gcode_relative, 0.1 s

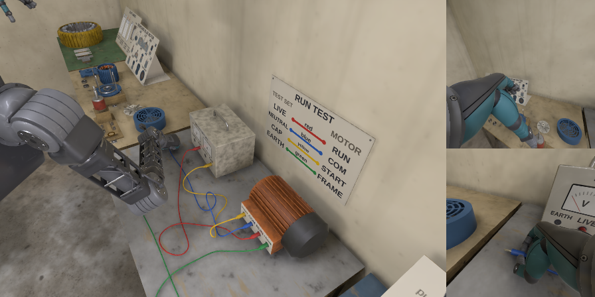R 585 -192 -5, 29 33 -90, 76 -66 0, 1, tips 18 34 105, 19 57 107, 7 43 71, -10 41 63. L 574 318 561, 20 -47 -86, -98 -2 -22, 96, tips 15 12 123, 21 -106 124, 4 -106 125, -13 -107 122. Base. Camera -310 -702 840, 73 20 -65, 26 -96 0

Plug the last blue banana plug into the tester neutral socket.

T1 G91 G1 X-0.1 Y0.2 Z4.8 A0.0 B0.0 C0.0 S0.0
T1 M100 (index) 0.0 0.2 0.9
